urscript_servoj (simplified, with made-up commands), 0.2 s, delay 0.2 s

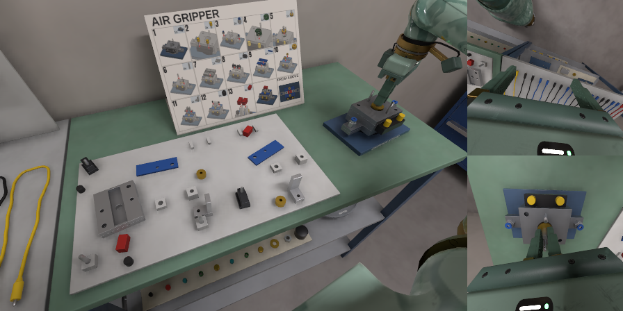R joints 47 82 -27 77 124 -122 19, 417 -618 964, 2 2 -100, -25 97 1, 11. L joints 37 146 -23 131 162 -86 32, 268 411 1123, 0 0 -100, 0 100 0, 110. Torso joints 285. Base. Head -29 49. Camera 156 -38 1317, 58 -32 -75, -48 -88 0
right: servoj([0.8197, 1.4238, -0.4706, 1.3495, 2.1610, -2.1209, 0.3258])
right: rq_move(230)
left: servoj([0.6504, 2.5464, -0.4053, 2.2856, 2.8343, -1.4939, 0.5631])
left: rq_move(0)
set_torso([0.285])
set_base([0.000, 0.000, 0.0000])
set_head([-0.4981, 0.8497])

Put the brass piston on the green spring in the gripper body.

right: servoj([0.7914, 1.4223, -0.4715, 1.3463, 2.1390, -2.0773, 0.2978])
right: rq_move(255)
left: servoj([0.6484, 2.5471, -0.4025, 2.2859, 2.8353, -1.4934, 0.5645])
set_base([0.000, 0.000, 0.0005])
